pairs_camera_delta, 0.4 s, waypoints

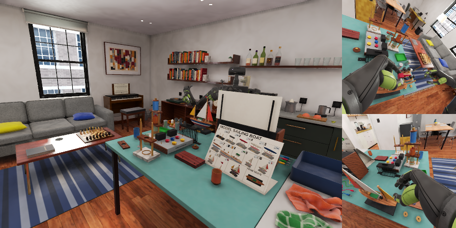R 213 -139 1915, 44 85 -29, -72 14 -68, 18, tips 15 30 124, 23 63 126, 6 63 125, -10 40 66, -22 39 60. L 381 -168 1700, -51 24 83, 74 -36 56, 3, tips 14 -35 124, 16 -60 125, 7 -45 62, -10 -43 56, -22 -42 51. Base. Camera 1404, 3 -97 -24

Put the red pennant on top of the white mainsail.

R: grip=-1 thumb thumb_x=+0 thumb_y=+0 thumb_z=+0 index index_x=+0 index_y=+1 index_z=+0 middle middle_x=+0 middle_y=+0 middle_z=+0 ring ring_x=+0 ring_y=+0 ring_z=+0 little little_x=+0 little_y=+0 little_z=+0 | L: position x=+0 y=+0 z=+0 rotation rx=+1.5 ry=-0.5 rz=-2.1 grip=-2 thumb thumb_x=+2 thumb_y=-11 thumb_z=-4 index index_x=+1 index_y=+12 index_z=-4 middle middle_x=+0 middle_y=+0 middle_z=+0 ring ring_x=+0 ring_y=+0 ring_z=+0 little little_x=+1 little_y=+1 little_z=+0 | base forward=+0 left=+0 turn_left=+0.0
